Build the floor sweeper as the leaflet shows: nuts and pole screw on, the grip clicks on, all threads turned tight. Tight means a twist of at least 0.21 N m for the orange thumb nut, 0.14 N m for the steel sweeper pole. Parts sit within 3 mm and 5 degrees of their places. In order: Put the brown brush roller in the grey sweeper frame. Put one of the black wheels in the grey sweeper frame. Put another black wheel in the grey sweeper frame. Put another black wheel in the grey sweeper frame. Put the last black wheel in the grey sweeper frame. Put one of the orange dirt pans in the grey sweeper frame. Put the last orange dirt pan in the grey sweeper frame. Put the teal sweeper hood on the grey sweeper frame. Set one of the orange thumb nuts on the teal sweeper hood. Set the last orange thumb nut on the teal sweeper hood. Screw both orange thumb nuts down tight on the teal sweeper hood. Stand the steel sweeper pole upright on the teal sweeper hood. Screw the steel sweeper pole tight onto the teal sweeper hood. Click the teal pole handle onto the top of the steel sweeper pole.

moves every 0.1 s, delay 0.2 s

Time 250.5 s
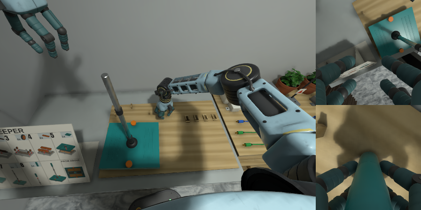C552 R510665357500600500583500555025t519480631i519521631m481520631r481480631e560568316 L433546330500600500591500459034t519525631i519475631m481475631r481525631e406516262

Rm500495500r500505500
Rm500495500r500505500
Rm500495500r500505500
Rm500495500r500505500
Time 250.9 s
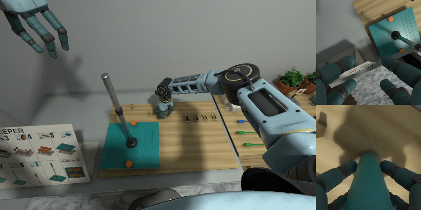C552 R510665357500600500583500555027t519479631i519522631m481514631r481486631e560568316 L433546330500600500591500459034t519525631i519475631m481475631r481525631e406516262

Rm500495500r500505500
Rm500495500r500505500
Rm500495500r500505500
Rt500507498i500488497m500490496r500509496
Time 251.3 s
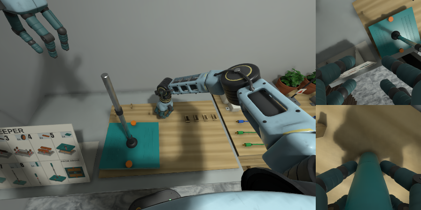C552 R510665357500600500583500555027t519479631i519522631m481509631r481491631e560568316 L433546330500600500591500459034t519525631i519475631m481475631r481525631e406516262

R501495499t500505500i500495500m500497500r500503500
R502489498500499500500t500502499i500496499m500495498r500505498
R502478498500497500500t500515494i500476490m500476486r500524486
R501466498500494500500t500527486i500459475m500462469r500538469
R499453497500491500500t500532481i500453465m500457458r500543458
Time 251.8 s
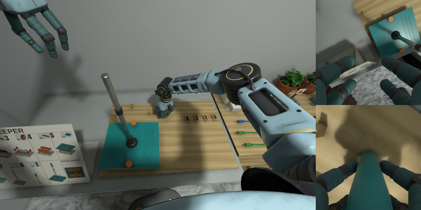C552 R511663357500600500583500556025t519480631i519521632m481507632r481493632e561567316 L433546330500600500591500459034t519525631i519475631m481475631r481525631e406516262

R498441496500490500500t500531482i500454466m500458459r500542459
R497432494500490499500r500542460e513463500 Le501501502
R496426492499489499500i500453465m500458460e512462498
R493423489499489500500t500529484e511462496
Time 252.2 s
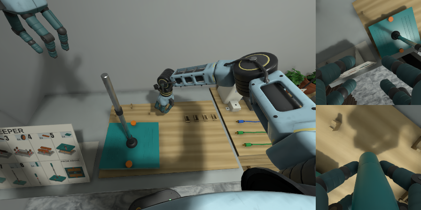C552 R510649356499600501578500563021t519483629i519520631m481504631r481496630e566558316 L433546330500600500591500459034t519525631i519475631m481475631r481525631e406516262

R491423486499489500500e508465495
R488424483499489500500e504466494
R485425479499489499500
R482427475500489499500
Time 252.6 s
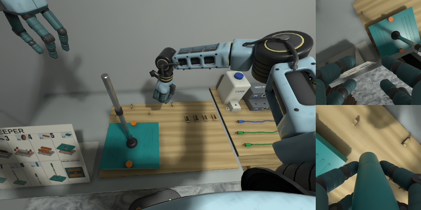C552 R508624354499600501569500572021t519483629i519520631m481504631r481496630e571545315 L433547330500600500591500459034t519525631i519475631m481475631r481525631e405516262

R479429470500489499500
R476431466499489500500
R474433464499489500500
R473434463499489500500
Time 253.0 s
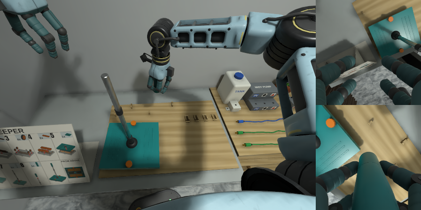C552 R503599346500600501559499580021t519483629i519520631m481504631r481496630e572534312 L433547330500600500591500459034t519525631i519475631m481475631r481525631e405516262

R472435463499489500500e477471491
R472435462499489499500
R472435462499490499500
R473436462500490500500
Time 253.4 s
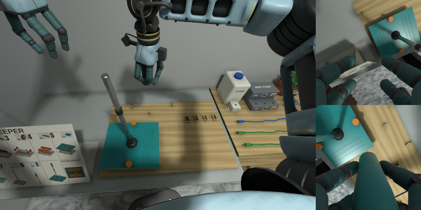C552 R493576334500600501548500588021t519483629i519520631m481504631r481496630e567524310 L433547330500600500591500459034t519525631i519475631m481475631r481525631e406516262

R473438462500489500500
R474443463499489500500
R475449465499489500500
R478466469499491500500e474485484
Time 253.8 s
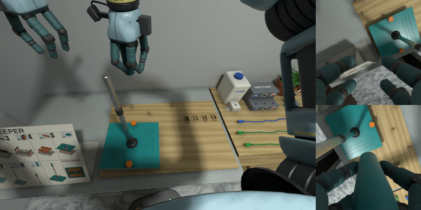C552 R484554322500600501537499593021t519483629i519520631m481504631r481496630e557515305 L433547330500600500591500459034t519525631i519475631m481475631r481525631e406517262

R483488475500493500500
R489504483500496501500
hold
hold
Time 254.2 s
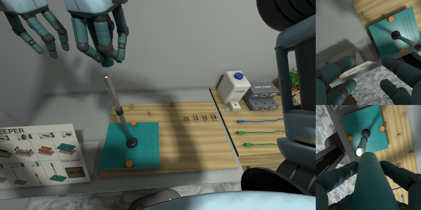C552 R477541312501600500527500596021t519483629i519520631m481504631r481496630e548509300 L433547330500600500591500459034t519525631i519475631m481475631r481525631e406517262

hold
hold
hold
R501500498
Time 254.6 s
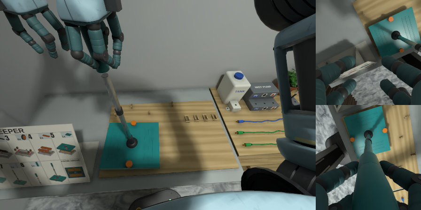C552 R474543309500600500525500597021t519483629i519520631m481504631r481496630e548509300 L433547330500600500591500459034t519525631i519475631m481475631r481525631e406517262

R500502498501500499500
R500504498502500498500i500453464
R500506498502500498500
R499506498503500498500
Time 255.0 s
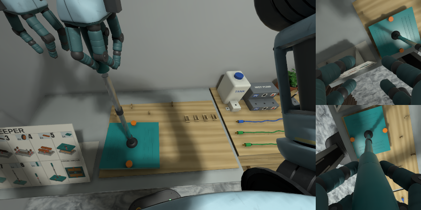C552 R474543309500600501525499597021t519483629i519520631m481504631r481496630e548509300 L433547330500600500591500459034t519525631i519475631m481475631r481525631e406516262

R500507498
R500507498
R501507498501500499500
R501506499
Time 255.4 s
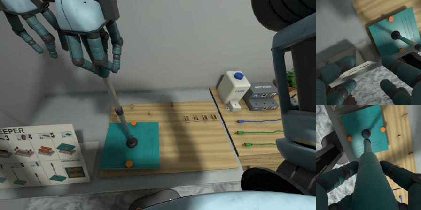C552 R474546309503600503525496597021t519483629i519520631m481504631r481496630e547509300 L433547330500600500591500459034t519525631i519475631m481475631r481525631e406517262

R501506499
R501507499
R501507498
R501507498
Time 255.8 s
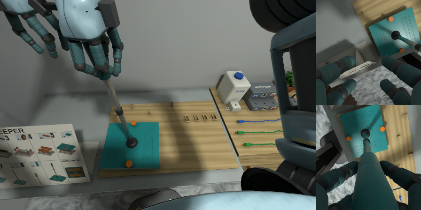C552 R474548309504600504525495597021t519483629i519520631m481504631r481496630e546510300 L433547330500600500591500459034t519525631i519475631m481475631r481525631e406517262

R501506499
R501506499
R501507499
R501507498
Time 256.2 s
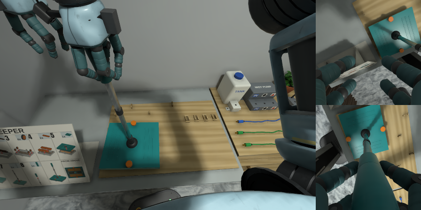C552 R474551309503600504525495597021t519483629i519520631m481504631r481496630e547511301 L433547330500600500591500459034t519525631i519475631m481475631r481525631e406517262

R501507499
R501507499
R501507499t500529485i500453463
R501507499
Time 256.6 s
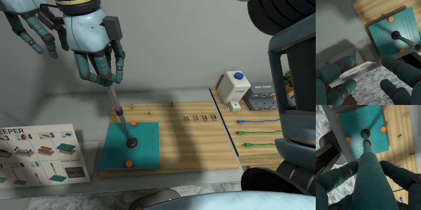C552 R474553309503600504525495597021t519483629i519520631m481504631r481496630e547511302 L433547330500600500591500459034t519525631i519475631m481475631r481525631e406516262

R501506499
R501506499
R501506498
R501507498
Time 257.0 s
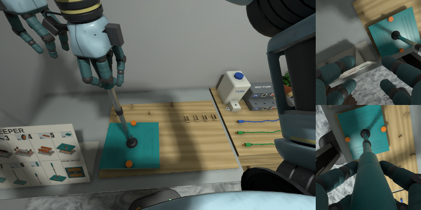C552 R474556309504600504525495597021t519483629i519519631m481504631r481496630e547512303 L433547330500600500591500459034t519525631i519475631m481475631r481525631e406517262

R501507498
R501499499
hold
hold
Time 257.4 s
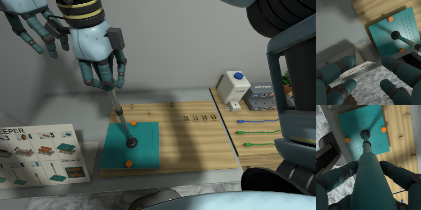C552 R474557309503600504525495597020t519483629i519519631m481504631r481496630e548513303 L433547330500600500591500459034t519525631i519475631m481475631r481525631e405517263

hold
hold
hold
hold
R501502499
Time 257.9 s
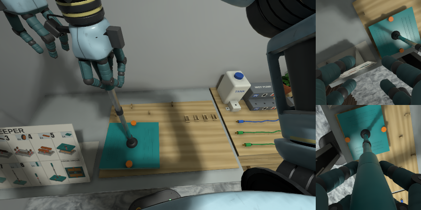C552 R474556309503600504525495597021t519483630i519519631m481504631r481496630e548513303 L433547330500600500591500459034t519525631i519475631m481475631r481525631e406517262

R501505498
R501507498
R501509499
R501511499
R500513499t500530483i500454467
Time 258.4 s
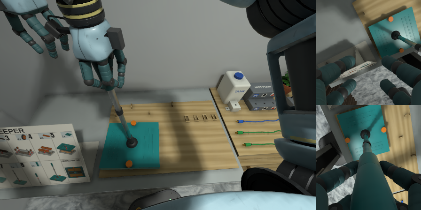C552 R474557309503600504525495597020t519483629i519519631m481504631r481496630e548513303 L433547330500600500591500459034t519525631i519475631m481475631r481525631e406517263

R500500500500500500500
R500498500499500499500
hold
R501499499
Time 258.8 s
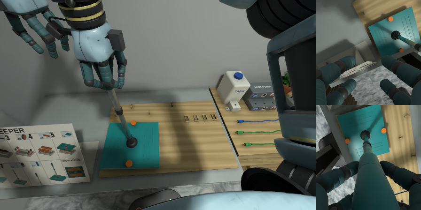C552 R473557309502600505525495597021t519483629i519520631m481504631r481496630e548513304 L433547330500600500591500459034t519525631i519475631m481475631r481525631e406517263

hold
hold
R501500498
R501502499
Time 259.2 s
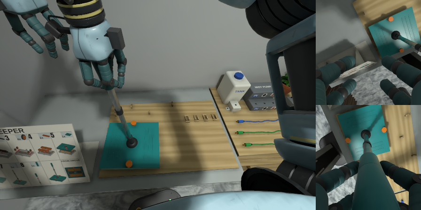C552 R474557309503600504525496597021t519483629i519520631m481504631r481496630e548513304 L433547330500600500591500459034t519525631i519475631m481475631r481525631e406517262

R501504499
R501505499
R501507499
R501509499
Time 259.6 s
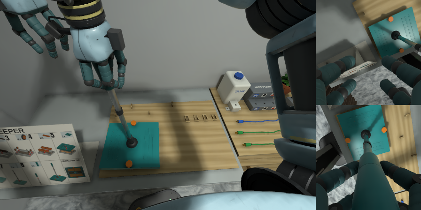C552 R474557309503600504525496597021t519484629i519520631m481504631r481496630e548513304 L433547330500600500591500459034t519525631i519475631m481475631r481525631e406517262

R501510499
R501512499
R501513500499499498500
R501514500
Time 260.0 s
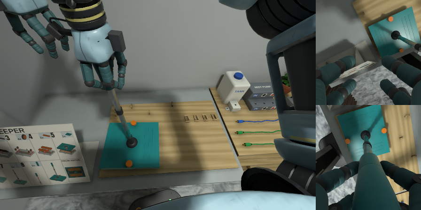C552 R473558309502600504525495597020t519484628i519521631m481504631r481496630e548514304 L433547330500600500591500459034t519525631i519475631m481475631r481525631e406517263

R501514500
R501515500499500498500
R501516500
R500500500500500500500
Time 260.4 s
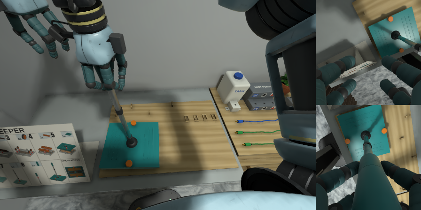C552 R473559309501600504524495597020t519484628i519521631m481504631r481496630e548514305 L432547330500600500591500459034t519525631i519475631m481475631r481525631e405517263

R500499500499500498500
R500500500
hold
hold
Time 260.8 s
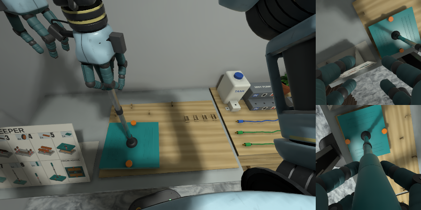C552 R473558309502600504525496597020t519484628i519521631m481504631r481496630e549514305 L432547330500600500591500459034t519525631i519475631m481475631r481525631e406517263

hold
R501500499
R501498499500500499500
hold
hold
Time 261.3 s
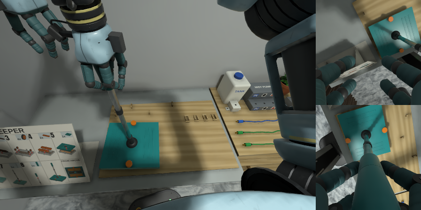C552 R474558309502600504525496597021t519484628i519521631m481504631r481496630e548514304 L433547330500600500591500459034t519525631i519475631m481475631r481525631e406517263

hold
R501498498
R501497499
hold
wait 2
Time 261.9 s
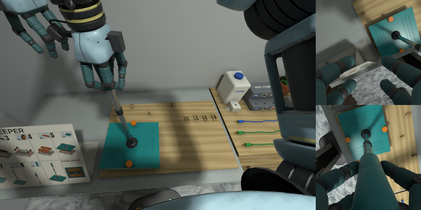C552 R474558309503600503524496597021t519484629i519521631m481504631r481496630e548514304 L433547330500600500591500459034t519525631i519475631m481475631r481525631e406516262

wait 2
R501497498t500526486i500456471m500460465r500540465
R501496498t500513495i500477491m500479488r500521488
R501495498t500499500i500501500m500501500r500499500
R501494498t500497500i500503500m500503500r500497500
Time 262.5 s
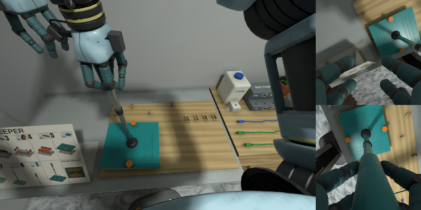C552 R474558309504600503524496597021t519484629i519521631m481504631r481495630e548514304 L433547330500600500591500459034t519525631i519475631m481475631r481525631e406516262

R501490498t500496500i500504500m500504500r500496500
R502486498t500486501i500512499m500520500r500480500
R505478499t500483502i500517499m500525500r500475500
R512473499t500488502i500511500
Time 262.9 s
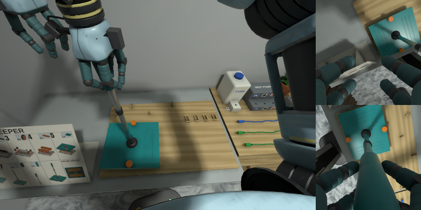C552 R474556308503600503525496597028t519481629i519525631m481508631r481492631e548513303 L433547330500600500591500459034t519525631i519475631m481475631r481525631e406516262

R530483497t500496501i500502500
R549499496499500501500i500496500e548502504
R565514500e564510506
R571523508498500501500m500501500e569518505
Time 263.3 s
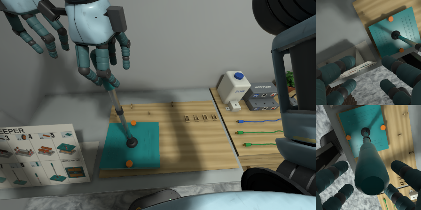C552 R478549308503600504524496597055t519466631i519537631m481531631r481469631e551511302 L433547330500600500591500459034t519525631i519475631m481475631r481525631e406517262

R566527523e562525504
R556529538498500500500e550529503
R543528549498500500500e535528504
R533528554e522525505
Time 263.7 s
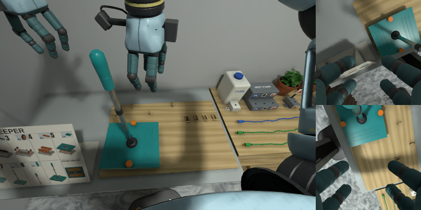C552 R499555311501600502524497597050t519467631i519533631m481533631r481467631e573516304 L433547330500600500591500459034t519525631i519475631m481475631r481525631e405517262

R524530547e513520505
R517532536
R510524521
hold
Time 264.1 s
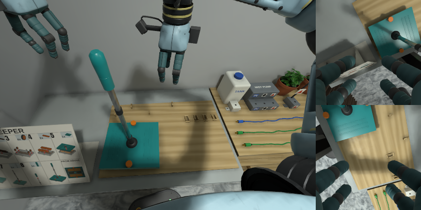C552 R512565328500600500525500597050t519467631i519533631m481533631r481467631e583525305 L433547330500600500591500459034t519525631i519475631m481475631r481525631e405517262

R501505502500500500500
hold
R500500499
hold
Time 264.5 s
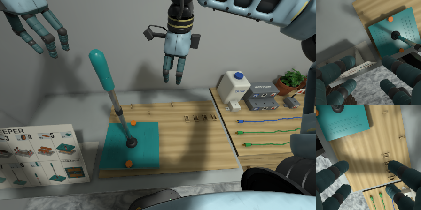C552 R514571334501600500524500597050t519467631i519533631m481533631r481467631e584528306 L433547330500600500591500459034t519525631i519475631m481475631r481525631e405516262

hold
hold
hold
hold
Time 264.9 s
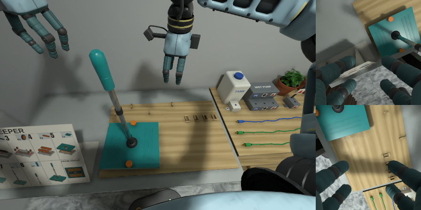C552 R514571334501600500524500597050t519467631i519533631m481533631r481467631e585528306 L433547330500600500591500459034t519525631i519475631m481475631r481525631e405517262

hold
hold
hold
hold
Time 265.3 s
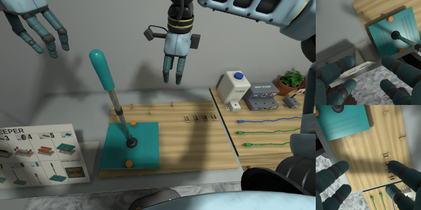C552 R514571334501600500524500597050t519467631i519533631m481533631r481467631e584528306 L433547330500600500591500459034t519525631i519475631m481475631r481525631e405517262

done
